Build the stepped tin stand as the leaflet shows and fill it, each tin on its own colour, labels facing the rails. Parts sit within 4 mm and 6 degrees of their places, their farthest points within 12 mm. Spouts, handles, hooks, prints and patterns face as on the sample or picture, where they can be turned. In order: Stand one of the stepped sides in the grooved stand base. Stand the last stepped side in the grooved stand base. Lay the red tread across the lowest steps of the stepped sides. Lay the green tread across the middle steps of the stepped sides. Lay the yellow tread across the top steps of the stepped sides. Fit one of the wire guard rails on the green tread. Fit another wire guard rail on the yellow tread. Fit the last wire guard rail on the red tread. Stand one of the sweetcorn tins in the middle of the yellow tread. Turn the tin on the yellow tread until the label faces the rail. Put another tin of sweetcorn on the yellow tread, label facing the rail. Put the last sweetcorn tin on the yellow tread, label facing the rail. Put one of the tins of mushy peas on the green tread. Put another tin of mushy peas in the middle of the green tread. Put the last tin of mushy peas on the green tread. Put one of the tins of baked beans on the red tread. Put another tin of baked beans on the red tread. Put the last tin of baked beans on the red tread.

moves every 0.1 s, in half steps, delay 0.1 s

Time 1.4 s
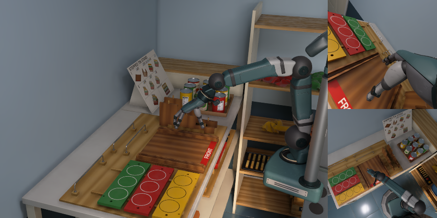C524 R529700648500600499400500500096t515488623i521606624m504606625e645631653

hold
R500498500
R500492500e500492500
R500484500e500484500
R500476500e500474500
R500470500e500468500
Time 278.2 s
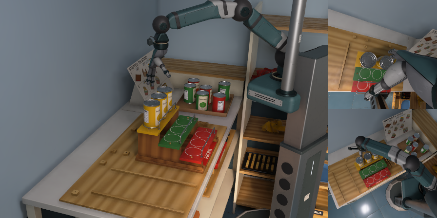C524 R501648662537580453449560562096t521487623i527641599m504645610e587572690

R557522593
R556526595
R556528595
R555528592500502500500
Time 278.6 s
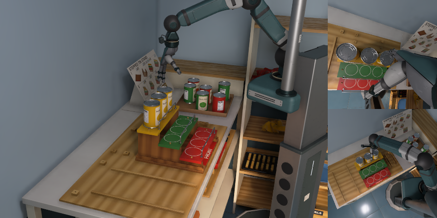C524 R513653682537580453450560563096t521487623i527641599m504645610e596564698

R556528590
R557528593
R557528593501502498500
R555528592
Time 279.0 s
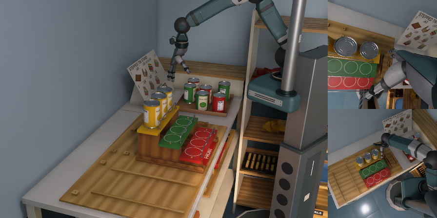C524 R525659701536580452451560563096t521487623i527641599m504645610e603559705

R555528592
R555528592500502500500
R555528592
R556528590
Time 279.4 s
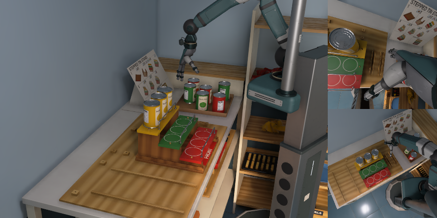C524 R537665720535580452452560564096t521487623i527641599m504645610e608557711

R557528593
R557528593500502500500
R555528592
R555530592
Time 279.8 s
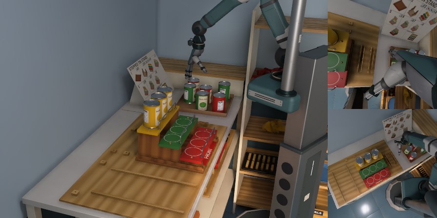C524 R549671740535580451453560565096t521487623i527641599m504645610e611558719

R555530592500502500500
R556528590
R556528590
R557528593500500500500
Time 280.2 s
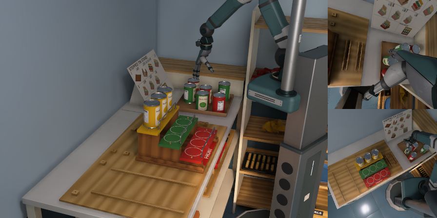C524 R561677759534580451454560565096t521487623i527641599m504645610e612560728

R557528593500502500500
R555528592
R555528592
R555528592
